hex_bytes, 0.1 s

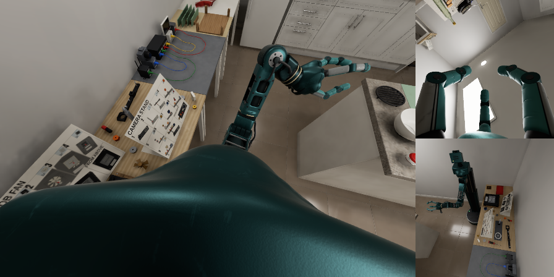R 421 295 344, 99 -16 1, -15 -88 46, 58, tips 0 -38 153, 32 18 153, -32 19 153. Base. Camera 1691, 0 91 41, 100 0 0

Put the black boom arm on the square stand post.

8058018018008008009C480080080080080080080080080095C7FF7F5
